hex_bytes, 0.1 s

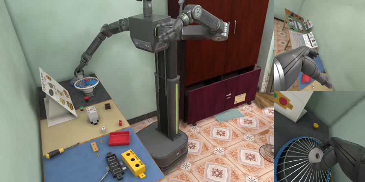R -606 829 1830, 0 100 0, -99 0 -14, 45, tips 12 11 105, 20 68 105, 4 69 105, -8 34 51, -18 34 47. L 84 276 1039, -97 22 6, -2 -34 94, 81, tips 13 10 103, 18 -89 104, 3 -89 105, -11 -90 102, -24 -88 86. Base. Camera 891, -5 49 87, 100 9 0

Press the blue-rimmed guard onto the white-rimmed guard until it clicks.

7FE7FE7F6800800800A0D800800800800800800800800800800800800800800800800800800800800800000800800800800800800800800800800800800800800800800800800
